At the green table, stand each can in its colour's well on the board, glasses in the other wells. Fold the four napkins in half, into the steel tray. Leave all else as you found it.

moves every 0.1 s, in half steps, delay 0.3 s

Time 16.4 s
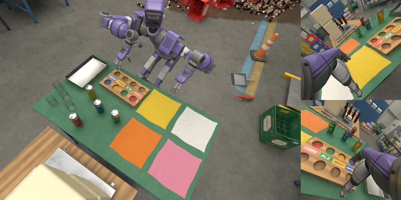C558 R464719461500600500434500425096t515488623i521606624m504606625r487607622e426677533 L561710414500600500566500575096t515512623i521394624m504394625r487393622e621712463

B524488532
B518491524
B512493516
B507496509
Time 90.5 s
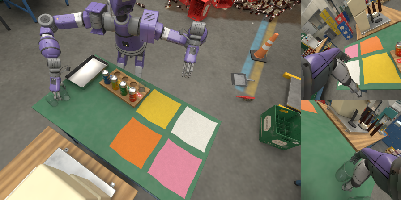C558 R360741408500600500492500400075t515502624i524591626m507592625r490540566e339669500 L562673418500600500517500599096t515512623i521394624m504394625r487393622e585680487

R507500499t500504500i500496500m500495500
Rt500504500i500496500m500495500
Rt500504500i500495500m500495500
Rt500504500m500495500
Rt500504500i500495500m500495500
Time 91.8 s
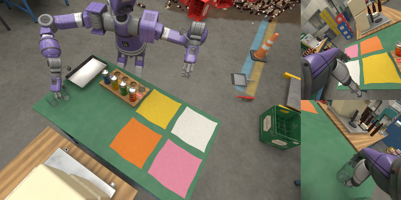C558 R361741407500600500492500400048t515513625i524577626m507575625r490540566e339669499 L562673418500600500517500599096t515512623i521394624m504394625r487393622e585680487

Rt501517498i499493499m500495498
Rr500500497
Ri499491499m499493498r500500497
Rm499492498r500500497
Rr500500497
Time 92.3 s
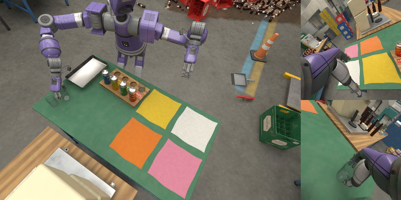C558 R361741407500600500492500400045t515515624i524576625m507574625r490540564e339669499 L562673418500600500517500599096t515512623i521394624m504394625r487393622e585680487

hold
Rt501515498m500494499r500501497
hold
hold
R500480500r500501498
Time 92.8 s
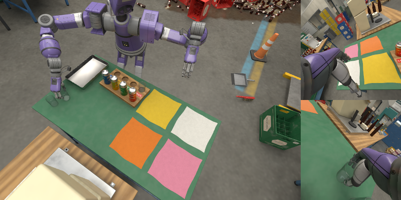C558 R361741407500600500492500400045t515514624i524575625m506573625r490540560e339669499 L562673418500600500517500599096t515512623i521394624m504394625r487393622e585680487

R500458500
R500432500500502500500
R501416501500504500500
R507406501
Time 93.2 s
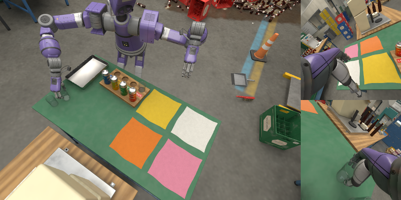C558 R361740407500600500492500400045t515515624i524575625m506573625r490542557e339668499 L562673418500600500517500599096t515512623i521394624m504394625r487393622e585680487

R516410504500504500500
R535424507500506500500e501474499
R557434511500510500500e503472492
R574454517500512500500e507476479
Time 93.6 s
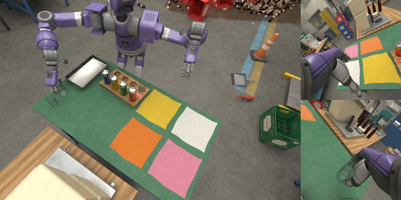C558 R361723408500600500490500401045t515515624i524575625m506573625r490542556e338665502 L562673418500600500517500599096t515512623i521394624m504394625r487393622e585680487

R582468520500512500500
R585472519500514500500
R588476519501514499500
R586476518501512499500
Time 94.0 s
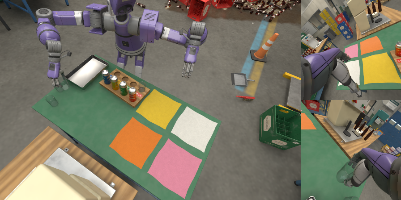C558 R373709410500600500483500401045t515515624i524575625m506573625r490542556e339660500 L562673418500600500517500598096t515512623i521394624m504394625r487393622e585680487

R586476518500512500500e531466443
R586478521500514500500e539462438
R588480522500514500500e544462436
R589482524501512499500e551464435
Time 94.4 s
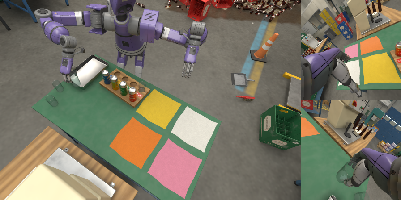C558 R391703414500600500473500404045t515515624i524575625m506573625r490542556e343655491 L562673418500600500517500599096t515512623i521394624m504394625r487393622e585680487

R589486524501510499500e556468435
R589488527500508500500e563468436
R589490527500504500500e568470440
R589494529501502499500e575470445
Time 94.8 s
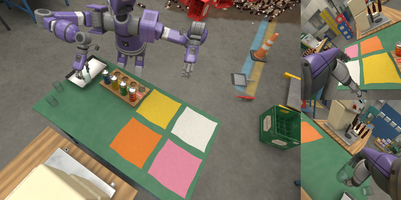C558 R410699419500600499464499407045t515515624i524575625m506573625r490542556e352647478 L562673418500600500517500599096t515512623i521394624m504394625r487393622e585680487

R588496531501502499500
R588498531500504500500
R588500531
R586500529501502499500
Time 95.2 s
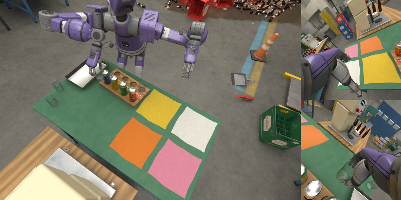C558 R430697425500600499460499408045t515515624i524575625m506573625r490542556e366640464 L562673418500600500517500599096t515512623i521394624m504394625r487393622e585680487

R586500529501504499500e597468476
R585500531e602458488
R585498531500502500500e598468493
R586498532500504500500
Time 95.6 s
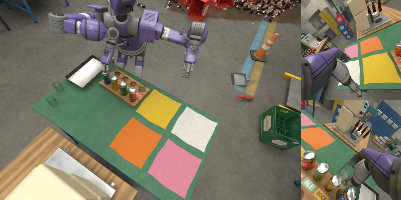C558 R449697431500600500458500409045t515515624i524575625m506573625r490542556e385636454 L562673418500600500517500599096t515512623i521394624m504394625r487393622e585680487

R585504531
R578522527501502499500
R565542522e575532487
R537566514e549552479
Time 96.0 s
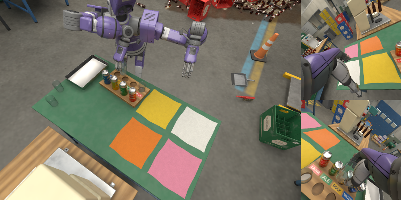C558 R468697438500600500455499411045t515515624i524575625m506573625r490542556e408629452 L562673418500600500517500599096t515512623i521394624m504394625r487393622e585680487

R513584504e524582467
R500592500e511606463
R497592500e503618469
R499580499e499612479
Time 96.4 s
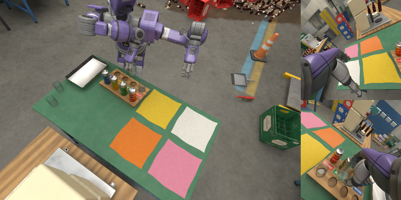C558 R481705443500600500454500411045t515515624i524575625m506573625r490542556e423636448 L562673418500600500517500599096t515512623i521394624m504394625r487393622e585680487

R500566500e497596489
R499550501e496576496
R500534500e497556500
R500520500e499532501
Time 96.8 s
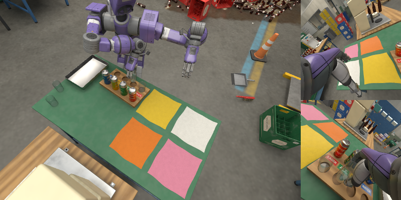C558 R481724443500600500454500411045t515515624i524575625m506573625r490542556e424659442 L562673418500600500517500599096t515512623i521394624m504394625r487393622e585680487

Re500510500
hold
hold
hold
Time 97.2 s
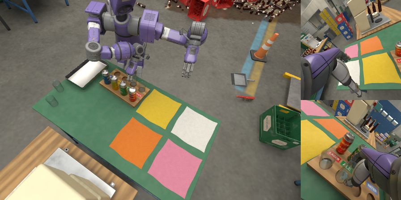C558 R481733443500600500454500411045t515515624i524575625m506573625r490542556e424672441 L562673418500600500517500599096t515512623i521394624m504394625r487393622e585680487

hold
R499500499
R500502497e499512501
R500504497e496522501
R499508499e497524503
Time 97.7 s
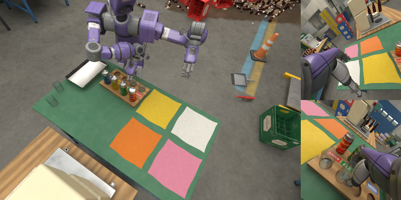C558 R481733443500600500454500411045t515515624i524575625m506573625r490542556e424672441 L562673418500600500517500599096t515512623i521394624m504394625r487393622e585680487

R500510500e500524503
R500510500e500524503
R500510500e500522503
R500508500e499520504
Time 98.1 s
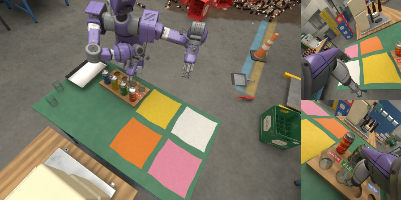C558 R481734442500600500454500411045t515515624i524575625m506573625r490542556e423675442 L562673418500600500517500599096t515512623i521394624m504394625r487393622e585680487

R500508500e500516503
R500508500
R499508499
R500506500
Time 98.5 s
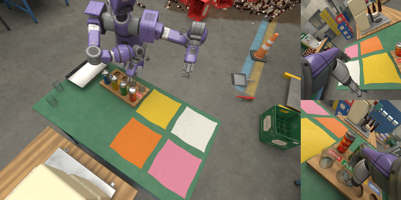C558 R481736442500600500454500411045t515515624i524575625m506573625r490542556e422680442 L562672418500600500517500599096t515512623i521394624m504394625r487393622e585680487

R500508500
R500506500
R500506500
R500500500
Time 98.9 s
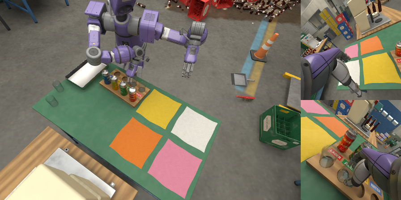C558 R481738442500600500454500411045t515515624i524575625m506573625r490542556e422682442 L562673418500600500517500599096t515512623i521394624m504394625r487393622e585680487

hold
hold
hold
hold
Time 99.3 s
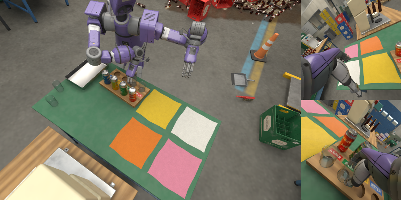C558 R481738442500600500454500411045t515515624i524575625m506573625r490542556e422682442 L562673418500600500517500599096t515512623i521394624m504394625r487393622e585680487

hold
Rt501509499i499495499m500496499r500501500
Rt500502500i500499500m500499500r500501500
Rt500499500i500501500m500501500r500499500
Rt500499500i500502500m500502500r500499500
Rt500499500i500502500m500503500
Rt500498500i500503500m500503500
Rt500493500i500507500m500510500r500499503
Rt500489500i500512500m500514500r500499505
Ri500512500m500513500r500498506
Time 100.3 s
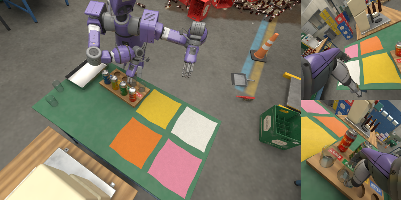C558 R481738442500600500454500411049t514512624i524577625m506575626r490542556e422682442 L562673418500600500517500599096t515512623i521394624m504394625r487393622e585680487

Rt501495500r500499506
Rr500500505
hold
R500492500r500500502
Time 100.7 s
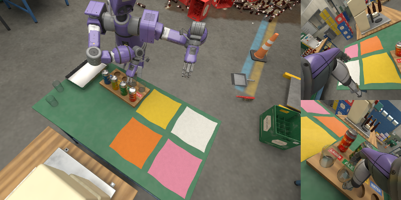C558 R481738442500600500454500411071t514503624i524588625m506589626r490541560e422682442 L562673418500600500517500599096t515512623i521394624m504394625r487393622e585680487

R500474500
R500452500e503460494
R500428500e504430493
R500414500e506412497
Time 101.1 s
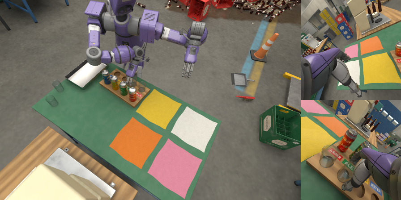C558 R481738442500600500454500411075t515501624i524591625m506591626r490540565e422681442 L562673418500600500517500599096t515512623i521394624m504394625r487393622e585680487

R500406500e504392504
R492410497e490386510
R470424490e468394516
R449442480e445406521
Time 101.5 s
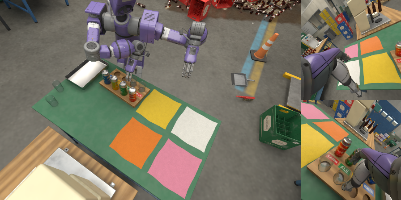C558 R481723442500600500454500411075t515501624i524591625m506591626r490540566e422668441 L562673418500600500517500599096t515512623i521394624m504394625r487393622e585680487

R431472473e428422524
R415492469e417448524
R412500469
R414502468
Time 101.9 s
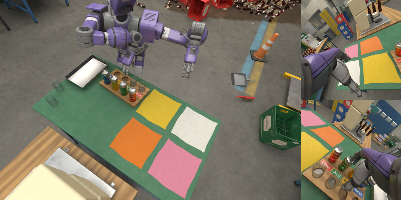C558 R476707440500600500454500411075t515501624i524591625m506591626r490540566e416645444 L562673418500600500517500598096t515512623i521394624m504394625r487393622e585680487

R412502466499502501500
R414502468
R412502469
R414502471
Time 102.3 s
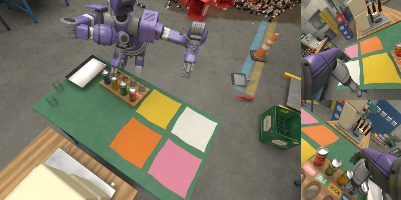C558 R457706434501600500454501411075t515501624i524591625m506591626r490540566e396639449 L562673418499600500517500598096t515512623i521394624m504394625r487393622e585680487

R412502469
R414504468e422512550
R414506468
R415506469
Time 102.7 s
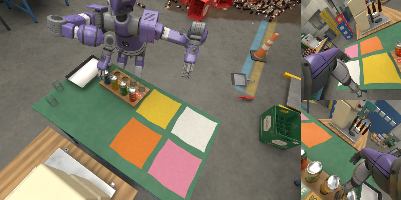C558 R438706427500600500454500411075t515501624i524591625m506591626r490540566e376641456 L562673418499600500517500598096t515512623i521394624m504394625r487393622e585680487

R414506471
R412508469
R414510471
R414510471
